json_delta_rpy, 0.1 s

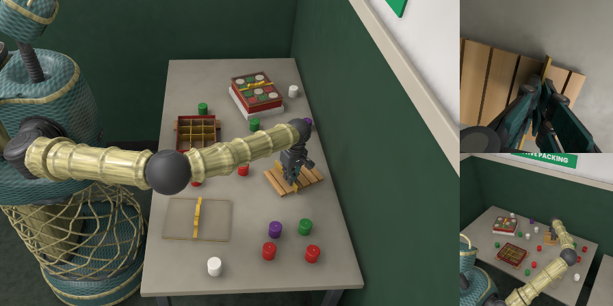R 913 -124 40, 1 0 -100, -89 -47 -1, 2. Base. Camera 698 -1057 1098, -1 71 -71, 100 2 1

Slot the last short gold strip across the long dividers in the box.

{"arm": {"position": {"x": -1.8, "y": 0.2, "z": 10.8}, "grip": 0.00}}
